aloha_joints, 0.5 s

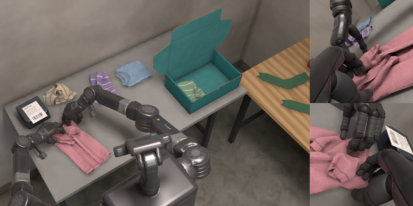R joints 75 2 -70 29 98 -57 -56, 648 9 24, 2 7 -100, 35 93 7, 27, tips 15 27 125, 21 69 126, 4 68 126, -13 65 122, -29 67 110. L joints 63 29 -65 55 124 -52 -76, 614 106 28, 13 -40 -91, -29 86 -42, 36, tips 16 -20 124, 21 -71 126, 4 -72 125, -13 -71 122, -28 -72 110. Torso joints 285. Base. Camera -388 303 1560, 48 -36 -80, -57 -82 3
[1.108, 0.514, -1.133, 0.952, 2.157, -0.907, -1.329, 0.38, 0.016, -0.020, 0.124, 0.021, -0.071, 0.126, 0.004, -0.072, 0.125, -0.013, -0.071, 0.122, -0.028, -0.072, 0.110, 1.315, 0.040, -1.222, 0.503, 1.718, -0.988, -0.983, 0.28, 0.015, 0.027, 0.125, 0.021, 0.069, 0.126, 0.004, 0.068, 0.126, -0.013, 0.065, 0.122, -0.029, 0.067, 0.110, 0.285, 0.000, 0.000, 0.000]

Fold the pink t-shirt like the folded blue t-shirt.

[1.238, 0.660, -1.316, 1.254, 1.997, -0.729, -0.908, 0.51, 0.015, -0.014, 0.124, 0.021, -0.077, 0.126, 0.004, -0.078, 0.125, -0.013, -0.078, 0.122, -0.028, -0.080, 0.109, 1.345, 0.208, -1.267, 0.866, 1.624, -0.977, -0.661, 0.49, 0.015, 0.015, 0.124, 0.021, 0.078, 0.125, 0.004, 0.078, 0.125, -0.013, 0.078, 0.122, -0.028, 0.080, 0.109, 0.286, 0.000, 0.000, 0.000]
